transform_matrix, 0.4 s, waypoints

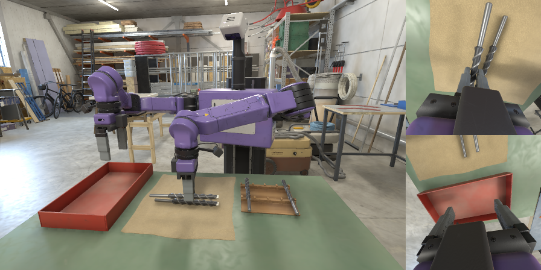R 578 -251 180, 0 0 -100, 97 26 0, 94. L 544 -12 58, -1 0 -100, -95 -32 1, 17. Base. Camera 1081 276 404, -88 -39 -26, -40 92 -2
right matrix: -0.258 0.966 0.001 0.578 0.966 0.258 -0.001 -0.251 -0.001 0.001 -1.000 0.180; gripper: 0.094
left matrix: 0.324 -0.946 -0.012 0.544 -0.946 -0.324 0.003 -0.012 -0.007 0.011 -1.000 0.058; gripper: 0.017
base: 0.000 0.000 0.000

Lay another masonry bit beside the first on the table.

right matrix: -0.258 0.966 0.001 0.578 0.966 0.258 -0.001 -0.250 -0.002 0.001 -1.000 0.181
left matrix: 0.264 -0.964 -0.001 0.545 -0.964 -0.264 0.001 -0.012 -0.001 0.000 -1.000 0.018; gripper: 0.000
